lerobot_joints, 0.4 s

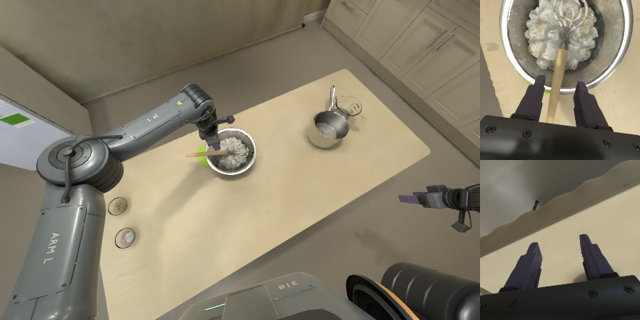R joints 94 124 -112 93 -61 3 61, 143 -710 953, 20 -1 -98, 4 100 0, 55. L joints 87 5 -106 64 -70 4 -121, 567 12 968, 5 -7 -100, -100 1 -5, 42. Torso joints 507. Base. Camera 214 -13 1615, 35 -9 -93, -24 -97 0
{"right_j1.pos": 93.7, "right_j2.pos": 124.5, "right_j3.pos": -112.0, "right_j4.pos": 93.0, "right_j5.pos": -61.2, "right_j6.pos": 2.5, "right_j7.pos": 61.0, "right_grip.pos": 59, "left_j1.pos": 87.4, "left_j2.pos": 5.2, "left_j3.pos": -105.5, "left_j4.pos": 64.3, "left_j5.pos": -69.7, "left_j6.pos": 3.9, "left_j7.pos": -120.5, "left_grip.pos": 45, "t1.pos": 507.5, "forward.pos": 0.0, "left.pos": 0.0, "turn_left.pos": 0.0}

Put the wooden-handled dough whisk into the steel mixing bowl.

{"done": true}
